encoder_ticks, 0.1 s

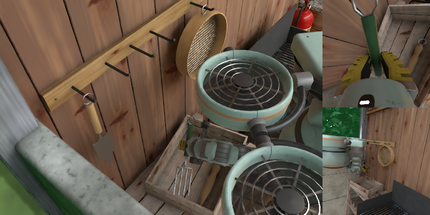R joints -96 11 -28 23 -99 -34 85, 238 392 274, 63 28 -73, -1 -93 -37, 19. Torso joints 742. Camera -413 483 1226, 67 -1 -74, -8 -99 -6
952,2174,1730,2310,926,1659,3015,19,742

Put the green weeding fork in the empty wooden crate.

984,2143,1708,2342,971,1676,2999,6,742
